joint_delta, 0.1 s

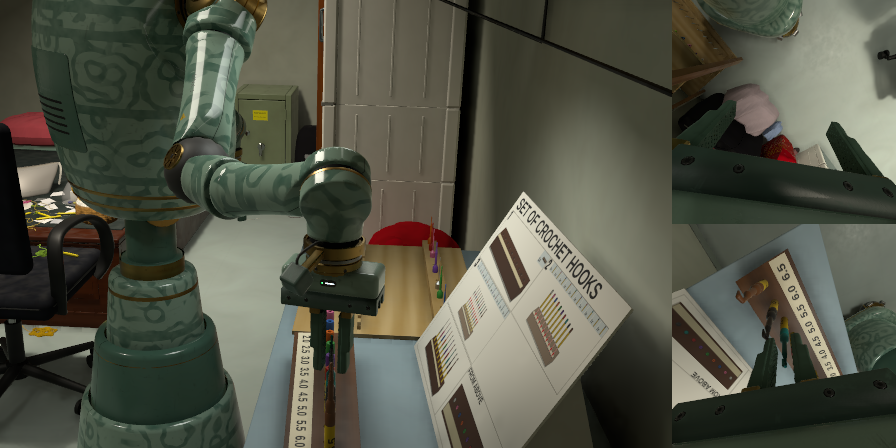R joints -32 28 92 75 82 -129 -75, -98 -701 136, 0 0 -100, -60 80 0, 18. L joints -7 3 -8 110 46 -125 53, 300 211 20, 0 0 -100, 0 100 0, 110. Torso joints 438. Base. Camera -597 -1326 566, 59 74 -31, 78 -62 2

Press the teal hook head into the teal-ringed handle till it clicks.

R500499500501500500500506 B500500500
